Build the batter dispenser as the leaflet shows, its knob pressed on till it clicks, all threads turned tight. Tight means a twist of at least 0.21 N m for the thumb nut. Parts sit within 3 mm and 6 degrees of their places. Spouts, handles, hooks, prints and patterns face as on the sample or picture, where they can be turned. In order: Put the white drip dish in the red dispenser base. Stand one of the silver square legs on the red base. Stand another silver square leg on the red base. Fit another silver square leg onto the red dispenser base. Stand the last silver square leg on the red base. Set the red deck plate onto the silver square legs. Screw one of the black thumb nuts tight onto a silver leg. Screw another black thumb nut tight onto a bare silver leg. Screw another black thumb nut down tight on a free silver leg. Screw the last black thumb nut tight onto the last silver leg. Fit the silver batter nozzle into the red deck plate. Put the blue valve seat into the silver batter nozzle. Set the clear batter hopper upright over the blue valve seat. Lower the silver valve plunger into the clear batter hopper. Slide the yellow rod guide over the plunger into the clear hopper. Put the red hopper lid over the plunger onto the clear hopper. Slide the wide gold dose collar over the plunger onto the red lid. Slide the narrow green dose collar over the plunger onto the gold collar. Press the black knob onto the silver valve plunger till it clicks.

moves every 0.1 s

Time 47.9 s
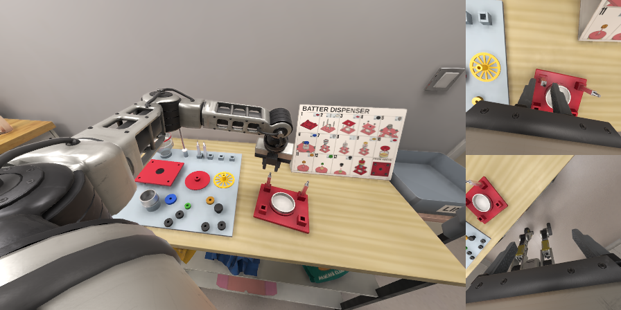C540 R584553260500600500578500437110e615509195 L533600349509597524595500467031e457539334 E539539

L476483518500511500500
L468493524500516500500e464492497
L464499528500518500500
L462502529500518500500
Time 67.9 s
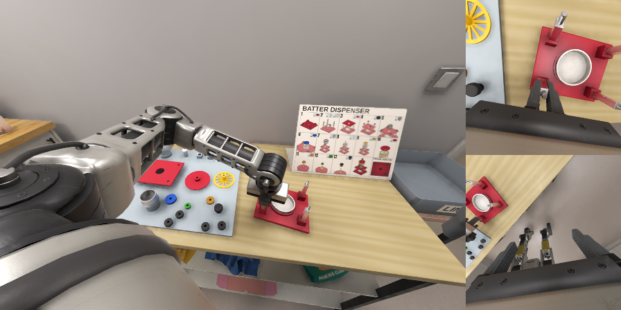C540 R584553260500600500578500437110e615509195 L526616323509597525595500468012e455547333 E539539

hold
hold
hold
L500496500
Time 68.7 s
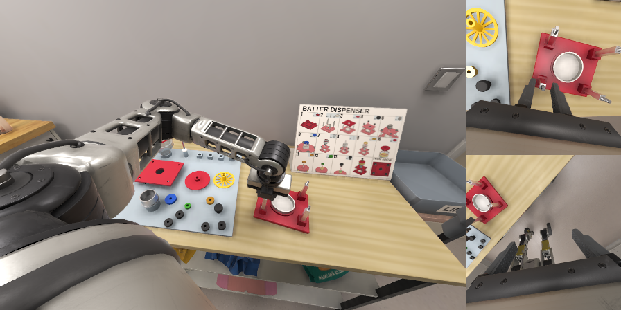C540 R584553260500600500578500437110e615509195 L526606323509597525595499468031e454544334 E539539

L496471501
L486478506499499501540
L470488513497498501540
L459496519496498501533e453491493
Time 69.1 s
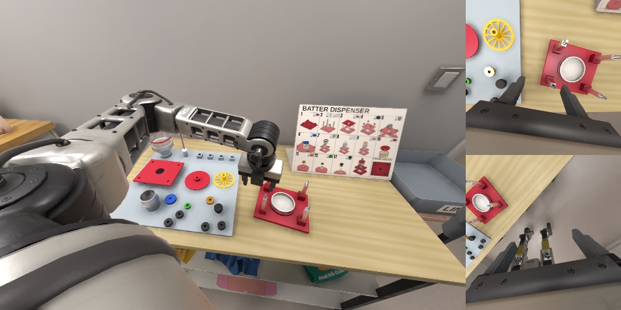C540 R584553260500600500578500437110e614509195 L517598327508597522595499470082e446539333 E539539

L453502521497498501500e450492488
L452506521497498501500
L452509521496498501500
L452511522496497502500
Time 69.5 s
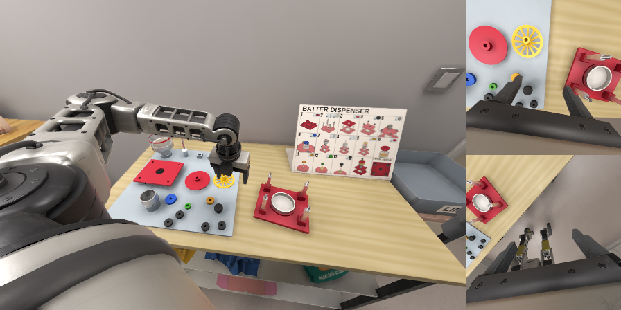C540 R584553260500600500578500437110e615509195 L496601337506598517596499473082e424537326 E539539

L453511522497497502500
L453511521497498501500
L453511521496498501500
L452512522496497501500
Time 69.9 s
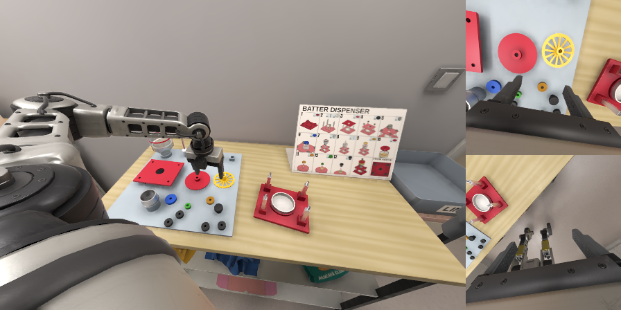C540 R584553260500600500578500437110e615509195 L475606347503599511597499476082e409535316 E539539

L453513522497497501500
L453513521497498501500
L453513521496498501500
L453513521496498501500
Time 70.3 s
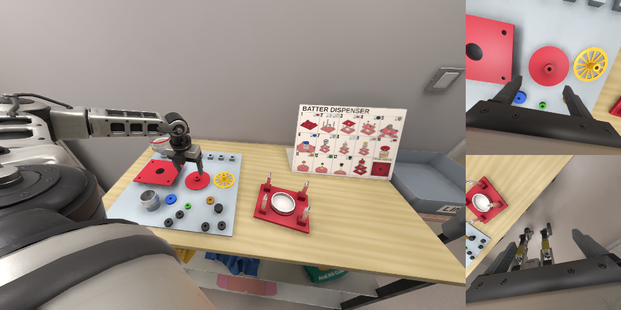C540 R584553260500600500578500437110e615509195 L454612356502600506598499480082e401533309 E539539

L453513521497498501500
L455514521497498501500
L457514520497498501500
L466511515498498501500
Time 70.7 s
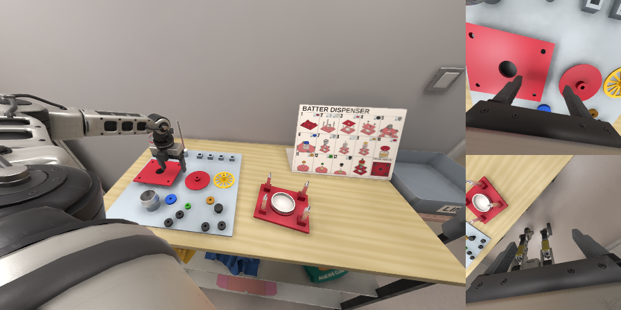C540 R584553260500600500578500437110e615509195 L434618365501600501599499483082e400533308 E539539

L480507509499499501500
L492504504
L497502502
L498502501
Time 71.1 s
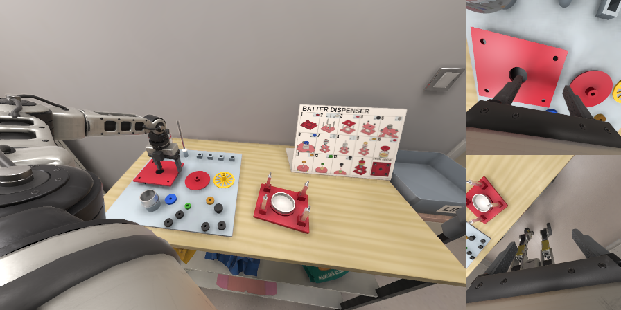C540 R584553260500600500578500437110e615509195 L430620367500600500599500484082e400534308 E539539

hold
hold
hold
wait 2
L500505500
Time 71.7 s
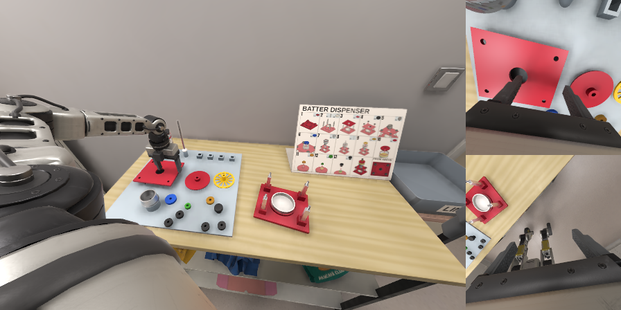C540 R584553260500600500578500437110e615509195 L430620367500600500599500484082e401534308 E539539

L499511500
L499515500
L499516500500499500500
L500511500
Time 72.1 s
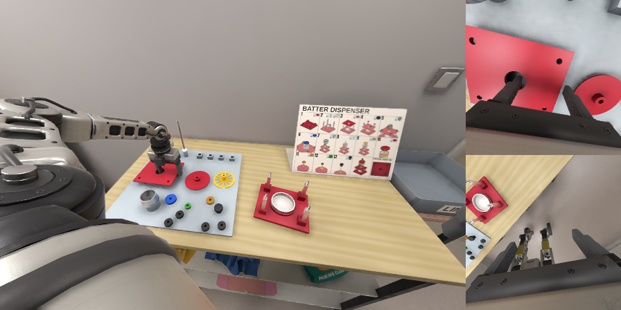C540 R584553260500600500578500437110e615509195 L430627367500600500599500484082e402535310 E539539

L500505500
L500501500
hold
L500500500500500500472
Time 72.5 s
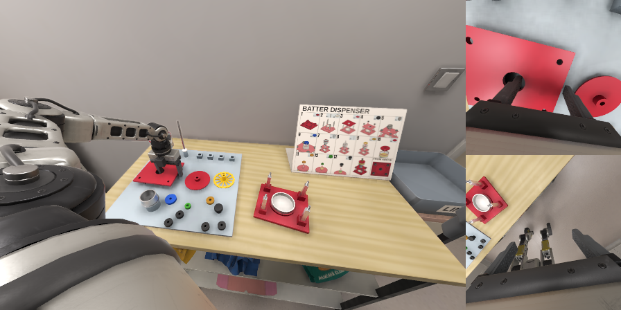C540 R584553260500600500578500437110e615509195 L430627367500600500599500485082e403535311 E539539

hold
hold
hold
L500498500
L500492500
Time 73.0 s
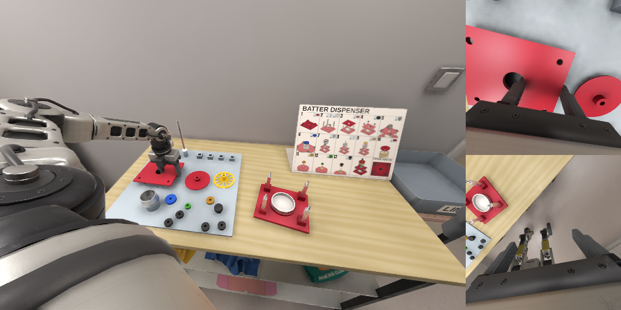C540 R584553260500600500578500437110e615509195 L430627366500600500599500484065e403535310 E539539

L502483500
L511473497
L524468493500501501500
L536472489500502501500
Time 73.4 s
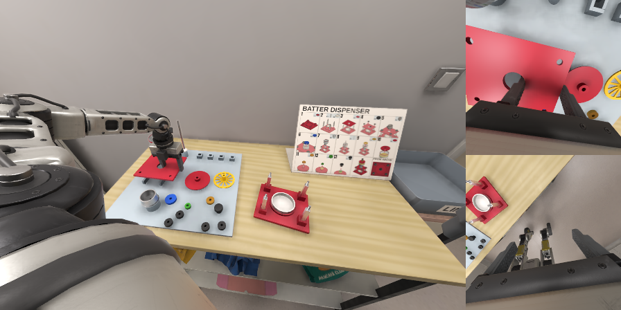C540 R584553260500600500578500437110e615509195 L437616364500600500599500484065e401533308 E539539

L544478486500502500500
L548483484500502500500
L549486484500502500500
L549489484500502500500
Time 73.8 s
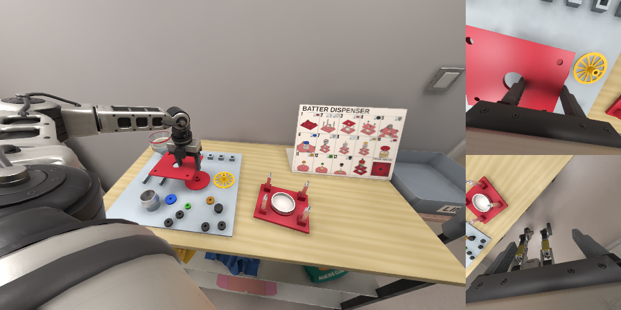C540 R584553260500600500578500437110e615509195 L458609357501600500598499481065e404534312 E539539

Re500501500 L549490484500502501500e520503519
L550491484500502501500
L550490484500502500500
L549492483500502500500
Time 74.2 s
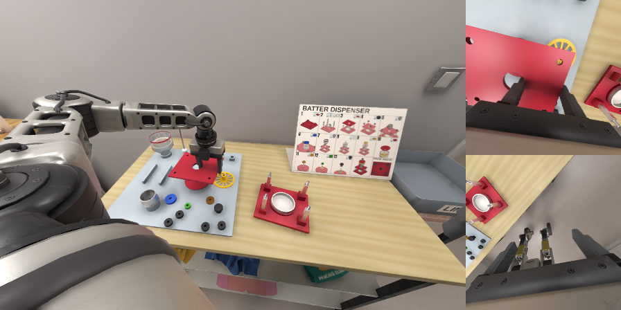C540 R584553260500600500578500437110e615509195 L480605350501600500598499478065e414536320 E539539

L550493484500502500500
L550493484500502501500
L550493484500502501500e541500519
L550494484500502500500e541500516
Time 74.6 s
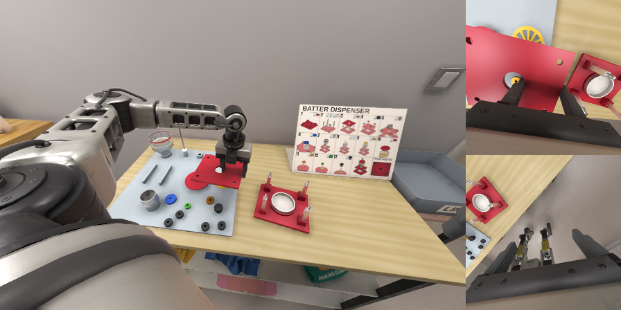C540 R584553260500600500578500437110e615509195 L503603343500600500597500476065e430537329 E539539

L550494484500503500500e543502513
L549495483e547500511
L549495483501502500500
L550495484501502500500
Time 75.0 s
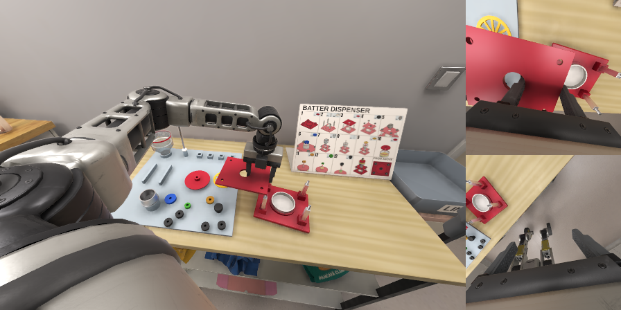C540 R584553260500600500578500437110e614509195 L525601336501600500596499472065e450537334 E539539

L550495484500502501500
L550497484500502501500
L549498484500502500500
L547500484501502500500
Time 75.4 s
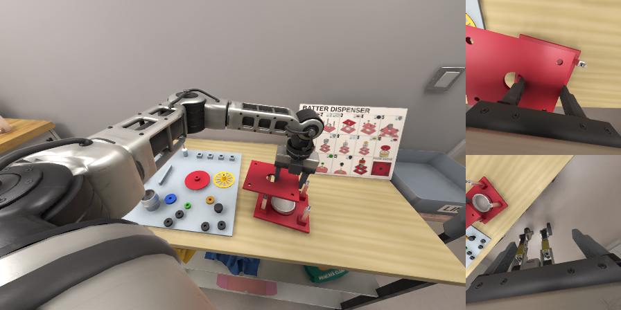C540 R584553260500600500578500437110e614509195 L547600329500600499595500470065e472539333 E539539

L542503486
L528504491500501500500
L514504496
L505502499
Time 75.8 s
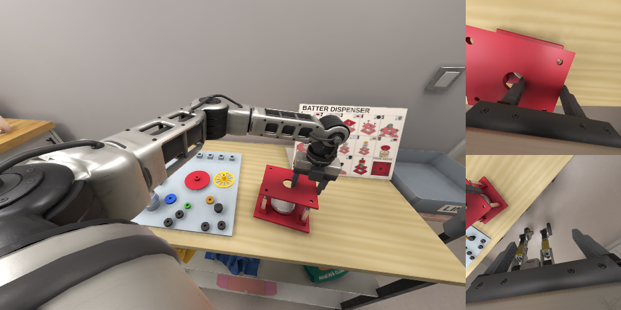C540 R584553260500600500578500437110e614509195 L558602325501600499595499468065e485540328 E539539

L501501500
L500500500501500501500
hold
L499499500
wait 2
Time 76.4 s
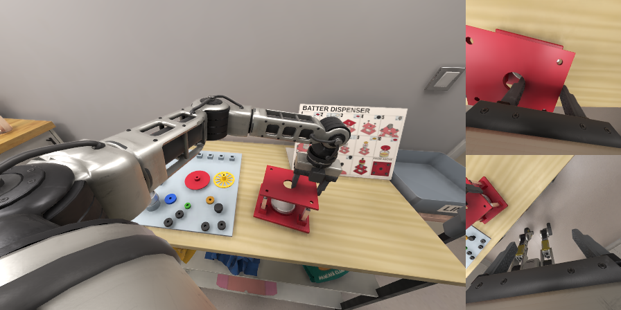C540 R584553260500600500578500437110e614509195 L558603325501600500595499468065e486540328 E539539

hold
L500501500
L500504500501500501500
L499505499
L499505499
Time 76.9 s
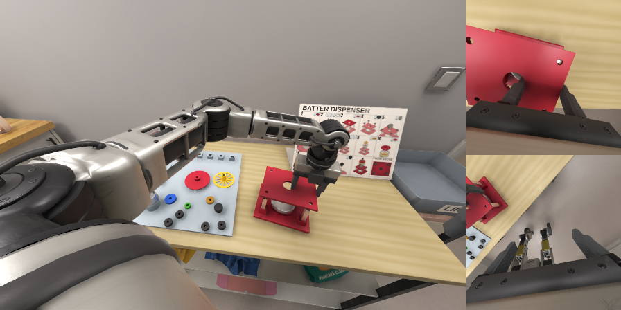C540 R584553260500600500578500437110e614509195 L558605325500600500595500468065e486541328 E539539

L500507500
L500510500
L500509500
L500506500
